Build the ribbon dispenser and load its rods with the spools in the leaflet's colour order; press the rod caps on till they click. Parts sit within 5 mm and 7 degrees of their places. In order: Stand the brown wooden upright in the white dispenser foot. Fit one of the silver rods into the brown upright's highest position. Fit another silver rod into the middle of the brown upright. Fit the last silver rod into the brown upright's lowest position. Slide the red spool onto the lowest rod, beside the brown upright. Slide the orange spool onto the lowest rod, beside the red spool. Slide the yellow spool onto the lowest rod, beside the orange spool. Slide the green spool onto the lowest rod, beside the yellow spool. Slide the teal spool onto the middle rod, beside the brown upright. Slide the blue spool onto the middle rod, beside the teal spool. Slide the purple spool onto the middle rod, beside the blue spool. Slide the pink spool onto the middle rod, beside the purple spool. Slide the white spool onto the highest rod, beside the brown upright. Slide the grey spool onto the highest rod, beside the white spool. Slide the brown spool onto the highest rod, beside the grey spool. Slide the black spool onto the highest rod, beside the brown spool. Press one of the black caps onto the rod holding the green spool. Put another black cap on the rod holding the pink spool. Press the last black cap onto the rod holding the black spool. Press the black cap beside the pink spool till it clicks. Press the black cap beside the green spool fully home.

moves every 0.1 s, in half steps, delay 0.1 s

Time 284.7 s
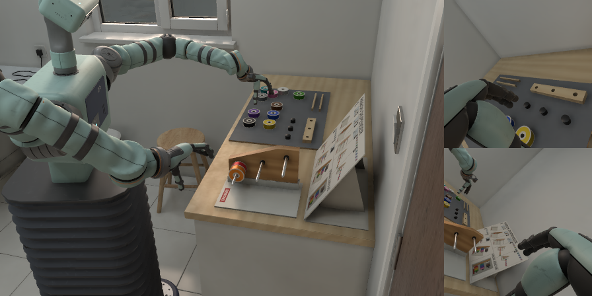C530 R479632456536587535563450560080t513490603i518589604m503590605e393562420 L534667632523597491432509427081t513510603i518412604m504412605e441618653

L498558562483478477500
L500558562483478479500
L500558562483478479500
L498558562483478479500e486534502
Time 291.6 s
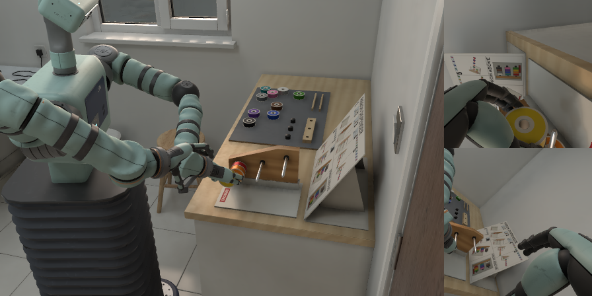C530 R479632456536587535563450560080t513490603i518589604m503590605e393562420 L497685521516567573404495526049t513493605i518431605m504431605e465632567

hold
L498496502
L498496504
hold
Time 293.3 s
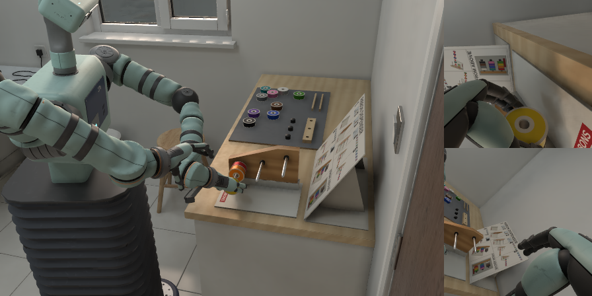C530 R479632456536587535563450560080t513490603i518589604m503590605e393562420 L500699530516564575403495525049t513493605i518431605m504431605e464639572

L512494556
L509496544
L505498528
L502496512
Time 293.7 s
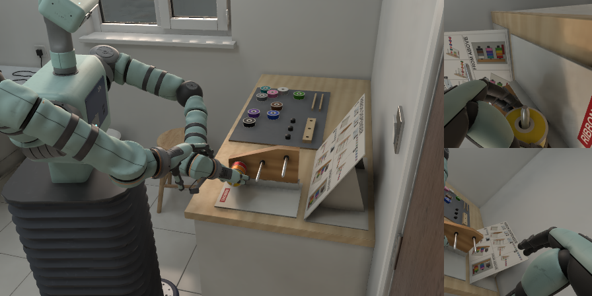C530 R479632456536587535563450560080t513490603i518589604m503590605e393562420 L503698541516564575403495526049t513493605i518431605m504431605e467638582

L498496504
hold
hold
hold
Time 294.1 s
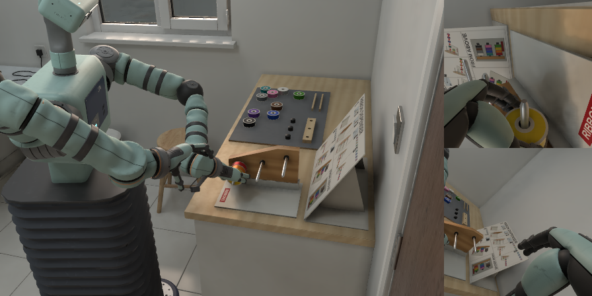C530 R479632455536586535563450560080t513490603i518589604m503590605e393562420 L503698542516564575403495525049t513493605i518431605m504431605e467638583

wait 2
L500498504
hold
Lt499486498
hold
Lt499489499i499507499m500504499
Lt500496500i500502500m500501500
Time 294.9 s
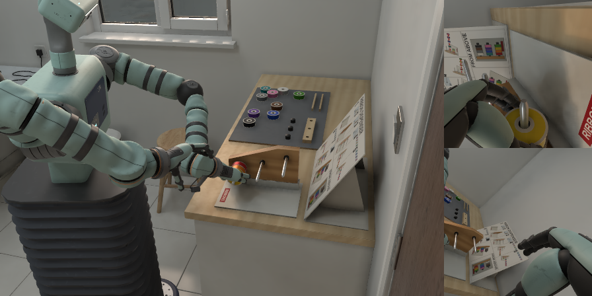C530 R479632455536586535563450560080t513490603i518589604m503590605e393562420 L503698542516564575403495525049t513493604i518431605m504431605e467638583

Lt501500500i500499500m500499500
Lt501501500i500499500m500498500
Lt500502500i500498500m500498500
Lt500502500i500498500m500497500
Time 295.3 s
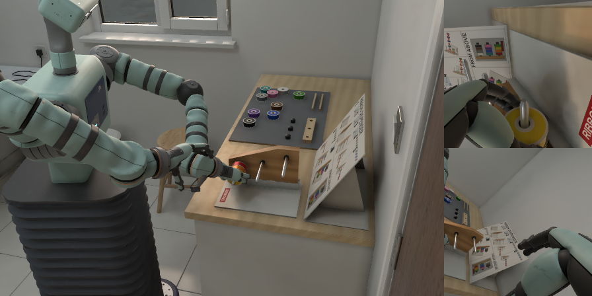C530 R479632455536586535563450560080t513490603i518589604m503590605e393562420 L504698542516564575403495525053t513495604i518429605m504429605e467638583

Lt500506500i500493500m500494500
Lt500505500m500494500
Lt500503500
hold
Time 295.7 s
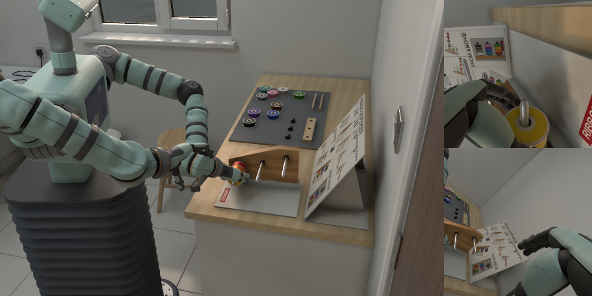C530 R479632456536587535563450560080t513490603i518589604m503590605e393562420 L504698542516564575403495525063t513499604i518424605m504424605e467638584

L496494498
L493480484e503488480
L491464468
L491450464
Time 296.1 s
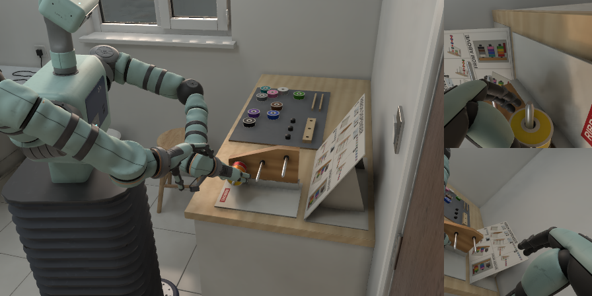C530 R479632456536587535563450560080t513490603i518589604m503590605e393562420 L503696539516564575403495525065t513500604i518422605m504422605e467637582

L493442472498498498500
L506440504490494496500
L521438537482488491500
L530440557476486487500
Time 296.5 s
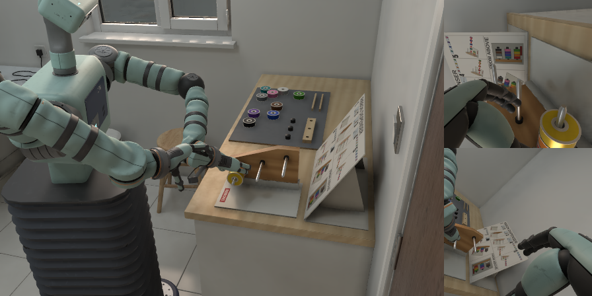C530 R479632455536586535563450560080t513490603i518589604m503590605e393562420 L504684537515568572403498522065t513500604i518422605m504422605e469631580

L534442565474484487500
L536442567474482487500
L534444567474482487500
L532444565474484487500
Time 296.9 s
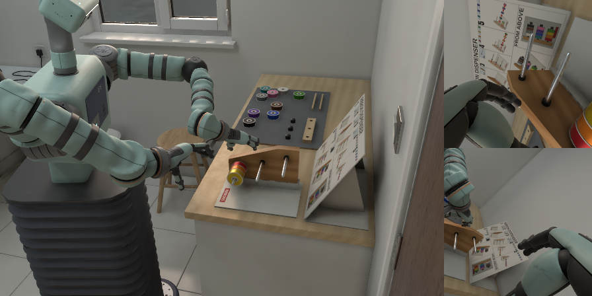C530 R479632456536587535563450560080t513490603i518589604m503590605e393562420 L511672550515579559401511509065t513500604i518422605m504422605e471623597

L534444565474484485500
L534446567474482485500
L534446569474482487500
L534444569474484487500
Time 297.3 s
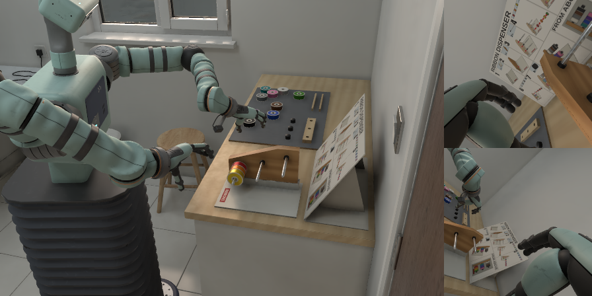C530 R479632455536586535563450560080t513490603i518589604m503590605e393562420 L519660564517588544403522493065t513500604i518422605m504422605e469617613

L534444567474484485500
L534446567474484485500
L532446565474484487500
L526452557478486489500
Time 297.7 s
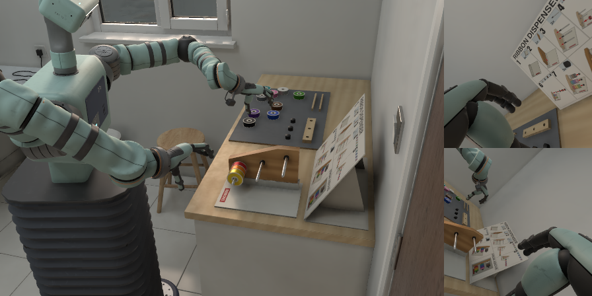C530 R479632456536586535563450560080t513490603i518589604m503590605e393562420 L527649578522593528407529476065t513500604i518422605m504422605e464613627

L521464545484490491500
L511480524492494494500
L502492508
hold
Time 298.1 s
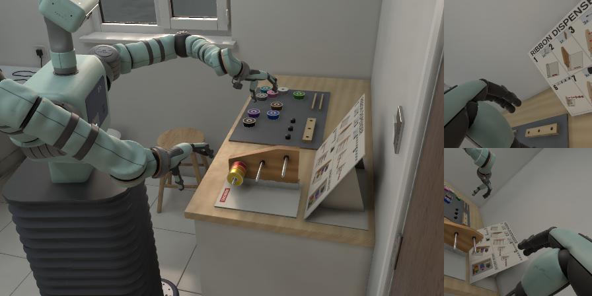C530 R479632456536587535563450560080t513490603i518589604m503590605e393562420 L531643586525595520410531468065t513500604i518422605m504422605e460611633

hold
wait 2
L496498500
hold
L498498500
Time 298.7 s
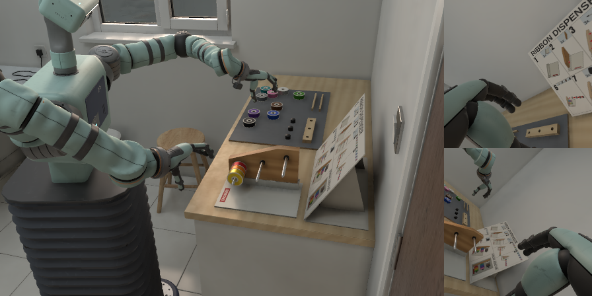C530 R479632456536587535563450560080t513490603i518589604m503590605e393562420 L531643585525595521411531468065t513500604i518422605m504422605e460611633

hold
hold
hold
L498498502498500500500 B501504500
B503512500
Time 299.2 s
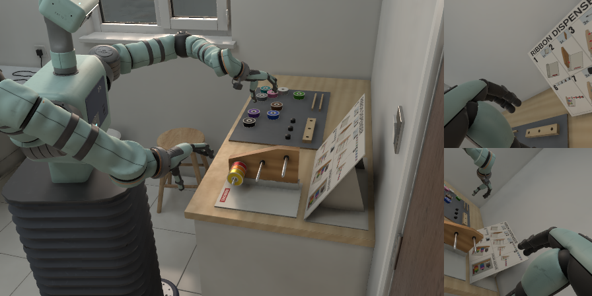C530 R479632456536586535563450560080t513490603i518589604m503590605e393562420 L531643585525595520411531468065t513500604i518422605m504422605e460611633

L498498506 B505521499
B508529499
B510537498
B511545498
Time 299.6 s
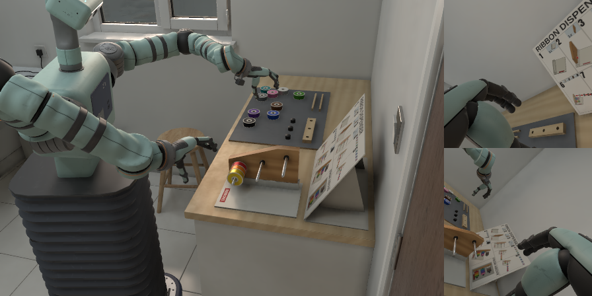C530 R482632465536586535563450559080t513490603i518589604m503590605e396562429 L534643595525595520411531468065t513500604i518422605m504422605e462611642

B513551498
B514555497
B515560497
B516564497
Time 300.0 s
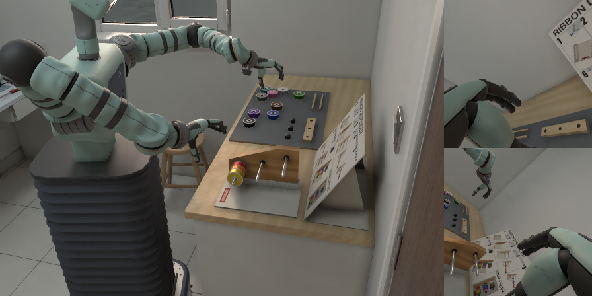C530 R487632485537587534563450559080t513490603i518589604m503590605e401562450 L540643614525595520410531468065t513500604i518422605m504422605e469611663

B517565497
B517566497
B517566497
B517565497
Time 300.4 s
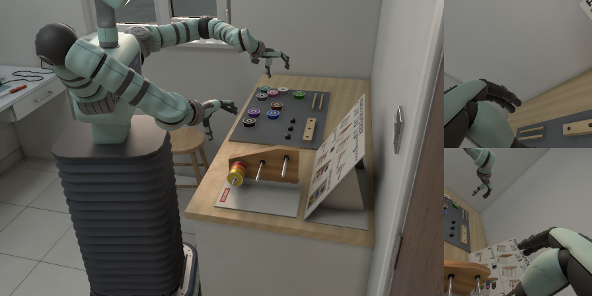C530 R496632516537587534564450558080t513490603i518589604m503590605e408562479 L550643645526595519410531469065t513500604i518422605m504422605e479611691

B516562497
B515558497
B514554498
B512548498
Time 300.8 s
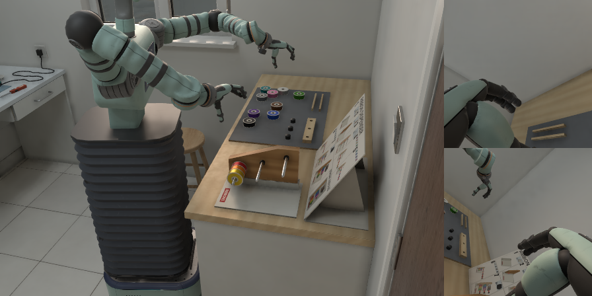C530 R503632542537587533564450558080t513490603i518589604m503590605e415562506 L559643670526595519410531470065t513500604i518422605m504422605e488611717

B510541498
B509534499
B507526499
B504517499
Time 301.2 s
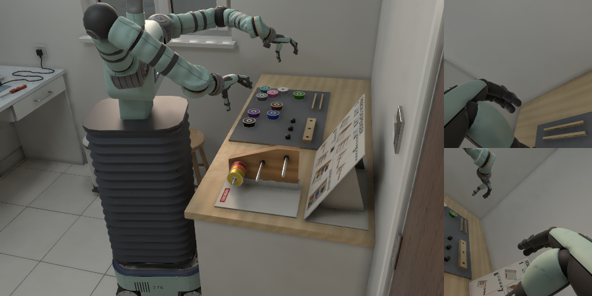C530 R508632559537587533565450558080t513490603i518589604m503590605e420562524 L564643687526595519410531470065t513500604i518422605m504422605e494611735

B502509499
hold
hold
hold
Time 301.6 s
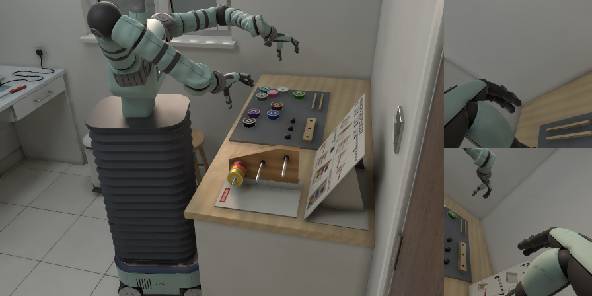C530 R509632562537587533565450557080t513490603i518589604m503590605e421562529 L565643689526595519409531471065t513500604i518422605m504422605e496611740

hold
hold
hold
hold
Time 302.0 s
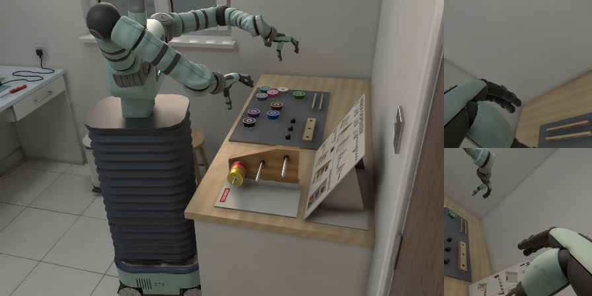C530 R509632561537587533565450557080t513490603i518589604m503590605e422562529 L565643689526595519409531470065t513500604i518422605m504422605e496611740

hold
L498500504498500500500
L503518522490496498500t499505500i500494500m499494500
L511540544482490493500t500510499i500492500m499489500
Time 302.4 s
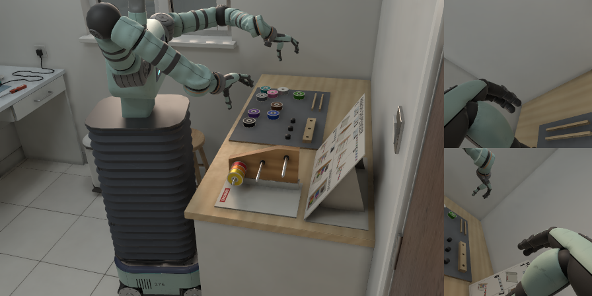C530 R509632561537586533565450557080t513490603i518589604m503590605e421562529 L566644690526595517410530470065t513500604i518422605m504422605e496611740

L514556561474486491500t500509499i500493500
L516564571470486491500i500495499
L516566571468486491500
L514566569468484491500
